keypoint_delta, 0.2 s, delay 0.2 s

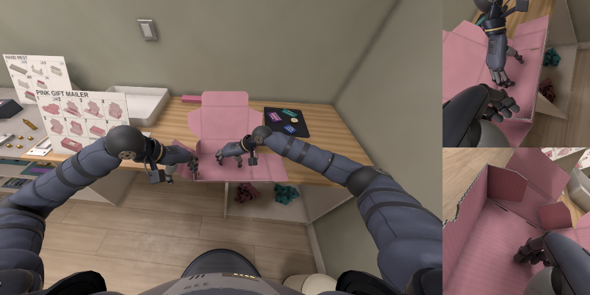R 37 557 388, -1 100 1, -97 -1 23, 72, tips 11 2 125, 18 85 126, 4 92 125, -12 97 122, -28 97 106. L -130 433 259, -9 99 -6, -76 -11 -64, 65, tips 14 -6 125, 21 -86 126, 4 -87 125, -13 -87 122, -27 -89 109. Base. Head 0 49. Camera 1374, 0 75 66, 100 0 0

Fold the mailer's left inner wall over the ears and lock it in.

R500497497511499497496501497t504499500i503509500m500502500r500500500l500500500 L511508504510500491499500503t500500500i500500500m500500500l500500500 B500500500
